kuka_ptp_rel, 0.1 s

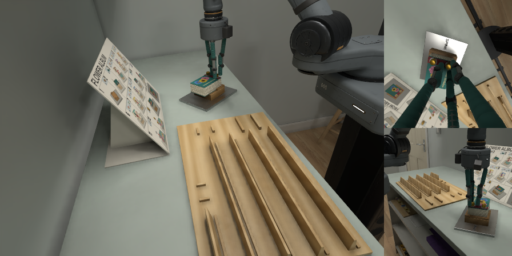R joints 3 58 30 100 -16 58 -172, 395 -341 97, 0 -1 -100, -100 -9 1, 22. Torso joints 748. Camera 606 514 461, -9 -81 -58, -98 17 -9

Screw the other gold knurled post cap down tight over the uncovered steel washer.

PTP_REL {A1 0.04, A2 -0.02, A3 0.14, A4 -0.24, A5 -0.05, A6 0.36, A7 -0.48}
GRIP(0.3)
